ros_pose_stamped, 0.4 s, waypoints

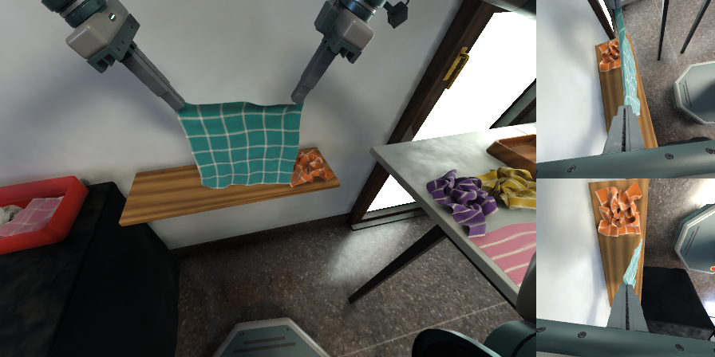R 567 -120 338, 18 41 -89, -98 4 -17, 1. L 562 149 337, 19 -40 -89, -98 -6 -18, 2. Base. Head -6 46. Camera 135 -8 523, 69 -7 -72, -10 -100 0
right_pose: {position: {x: 0.5674, y: -0.1201, z: 0.3378}, orientation: {x: -0.686, y: 0.690, z: 0.085, w: 0.213}}
right_gripper: {position: 0.0014}
left_pose: {position: {x: 0.5624, y: 0.1489, z: 0.3374}, orientation: {x: 0.697, y: -0.679, z: 0.214, w: 0.082}}
left_gripper: {position: 0.0020}
base: {forward: 0.0000, left: 0.0000, turn_left: 0.000}
head: {pan: -0.099, tilt: 0.799}

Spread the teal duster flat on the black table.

right_pose: {position: {x: 0.5396, y: -0.1369, z: 0.3602}, orientation: {x: -0.670, y: 0.701, z: 0.088, w: 0.226}}
right_gripper: {position: 0.0000}
left_pose: {position: {x: 0.5410, y: 0.1348, z: 0.3602}, orientation: {x: 0.700, y: -0.672, z: 0.226, w: 0.087}}
left_gripper: {position: 0.0000}
base: {forward: 0.0001, left: -0.0001, turn_left: 0.000}
